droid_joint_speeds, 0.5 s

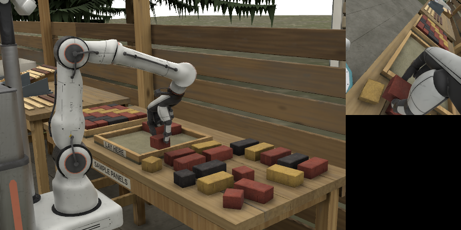R joints 13 -2 112 5 99 -145, 446 37 125, -1 -1 -100, -5 100 -1, 32, tips 21 29 177, 21 102 178, 9 64 89, -15 61 80, -31 59 72. Torso joints 352. Base. Camera -466 -1337 630, 56 79 -25, 81 -59 -3

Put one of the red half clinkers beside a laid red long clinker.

[-0.52, 0.18, -0.19, 0.26, -0.39, 0.57, 0.88, 0.000, 0.000, 0.000, 0.000, 0.000, 0.000, 0.000, 0.000, 0.000, 0.000, 0.000, 0.000, 0.000, 0.000, 0.000, 0.000, 0.000, 0.000, 0.000]
